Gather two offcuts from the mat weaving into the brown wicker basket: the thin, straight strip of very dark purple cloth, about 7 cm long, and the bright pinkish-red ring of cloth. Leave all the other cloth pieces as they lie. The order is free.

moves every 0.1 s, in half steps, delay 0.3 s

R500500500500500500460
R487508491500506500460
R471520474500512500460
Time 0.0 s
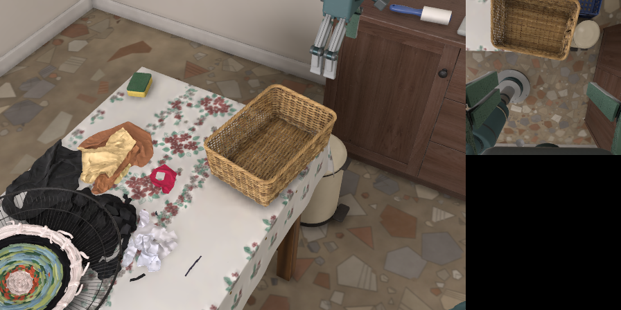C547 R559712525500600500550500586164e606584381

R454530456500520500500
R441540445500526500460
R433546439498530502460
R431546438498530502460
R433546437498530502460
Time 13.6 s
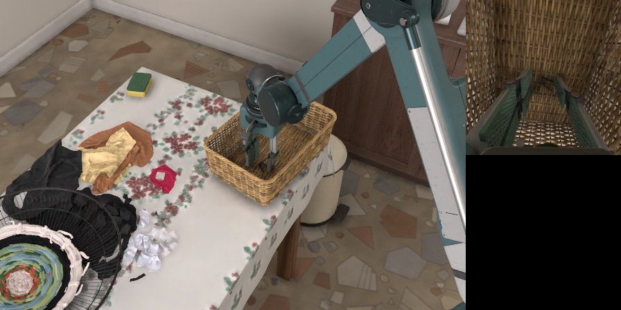C547 R514806526500600500584500445050e565616439

R478398497
R468402498
R456410494
R442416493
R427428492
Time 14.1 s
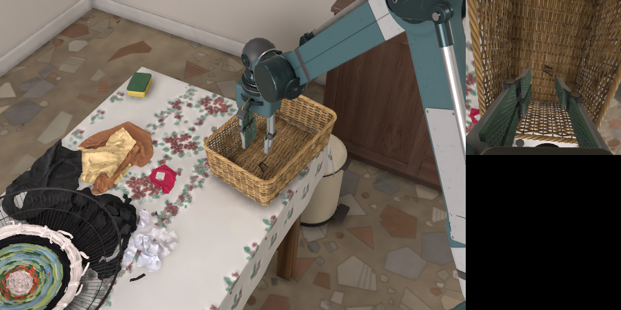C547 R511783525501600500584499445050e571606426

R417442490
R405460489
R399474487
R395492487
R393508488
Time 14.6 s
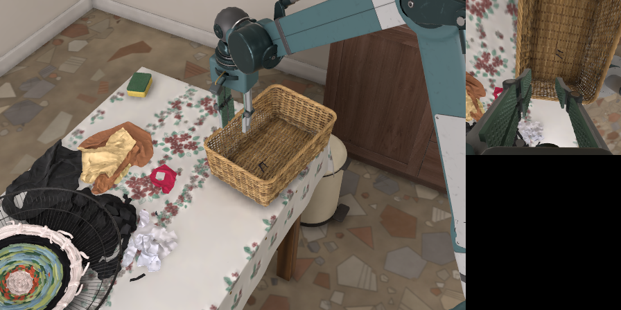C547 R494762523501600500584499445050e571601416

R395522489
R399532487
R403544489
R409556489
R421570490
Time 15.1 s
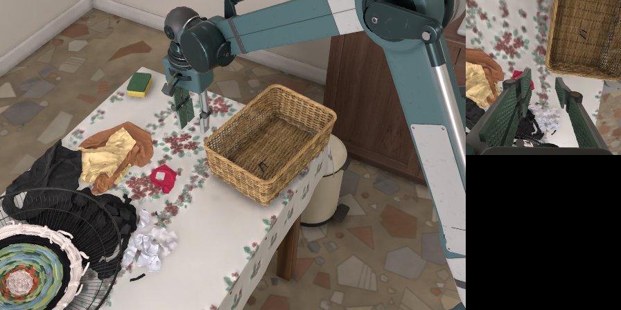C547 R465760519502600500584499445050e558607418

R438580493
R464594498
R486602499
R498598500
R500588500
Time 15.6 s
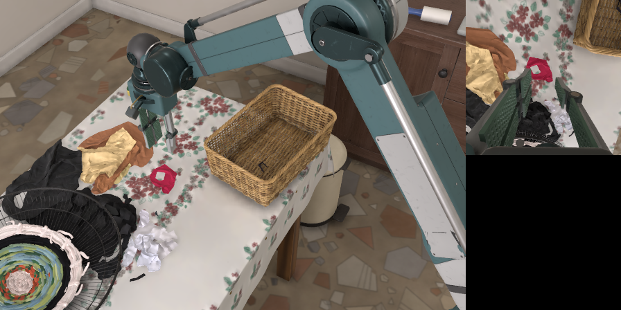C547 R443777516502600500584499445050e541620425

R500568500
R500550500
R500524500
R500506500
hold
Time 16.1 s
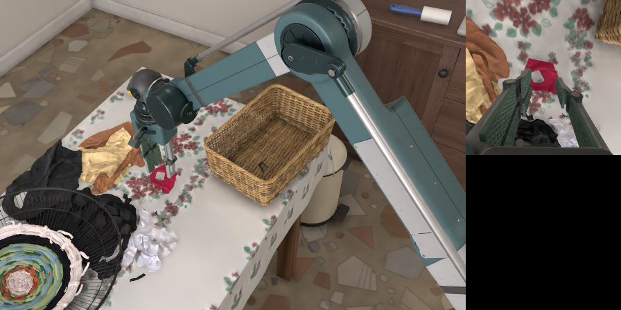C547 R441802516500600501584500445050e532631432

R500500500
hold
R500504500
R500508498
R498510498
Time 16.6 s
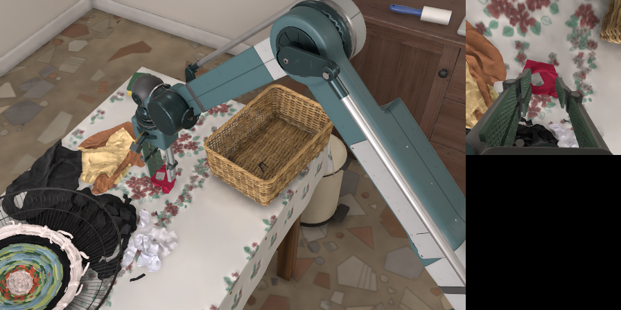C547 R441805516500600500584500445050e531633433

R498510498
R500512500
R502510500
R500510500
R500510500
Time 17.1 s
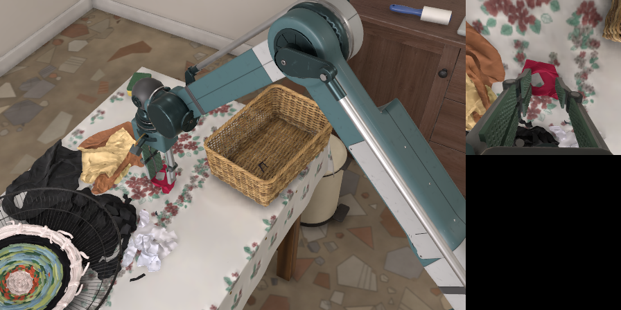C547 R441808516500600500584500445050e530634434

R500510500
R500500500
hold
hold
hold
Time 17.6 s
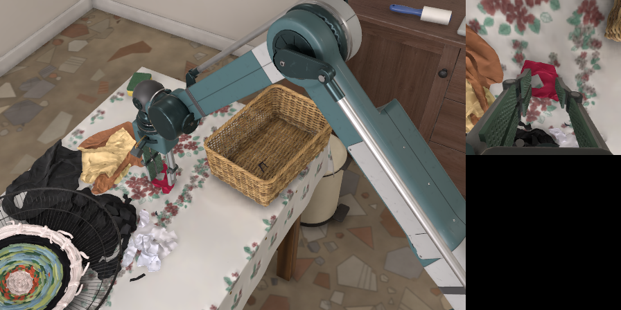C547 R441809516500600500584500445050e530635434

hold
hold
R500502500500500500490
R500504500500500500490
R500504500500500500490
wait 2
R500504500500500500490
R500504500500500500490
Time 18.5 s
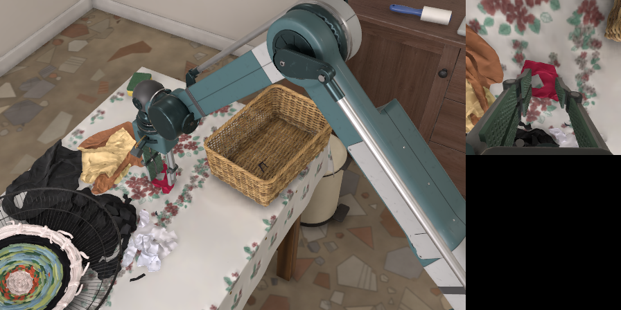C547 R441809516500600500584500445043e530635434

R500504500500500500490
R500506500
R500506500500500500490
R498506500500500500490
R498506500500500500490
R500506500500500500490
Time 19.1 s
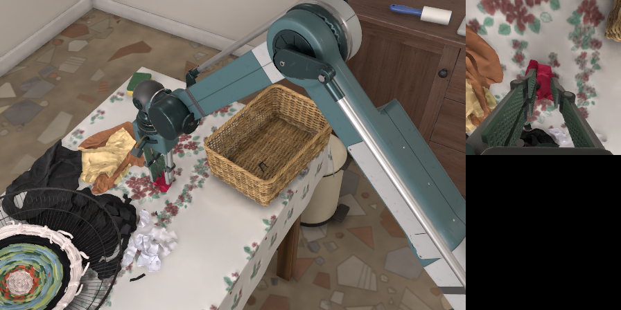C547 R441809516500600500584500445030e530635434

R500506500500500500490
R500504500500500500490
R500504500500500500492
R500502500500500500495
hold
